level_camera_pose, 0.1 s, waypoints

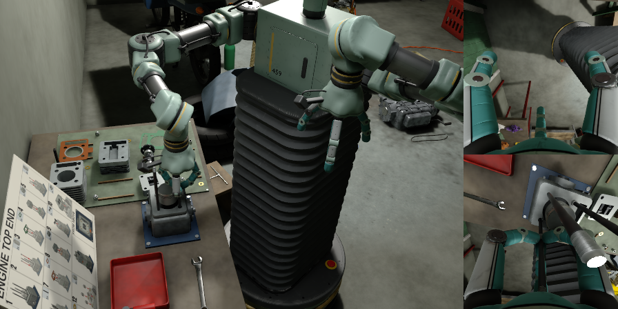R -113 821 853, 0 100 2, 1 -2 100, 5, tips 0 -11 131, 10 5 132, -9 5 132. L 236 585 765, 0 100 0, -72 0 70, 142, tips 0 82 147, 71 -41 147, -71 -41 147. Base. Camera 971, 2 63 77, 100 -3 0
R472705463500600502501498600005t500500500i500500500m500500500 L559646441500600500428500570142t500500500i500500500m500500500 B500500500

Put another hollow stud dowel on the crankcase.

R472705463500600502502498600000t500500499i499500500m501500500
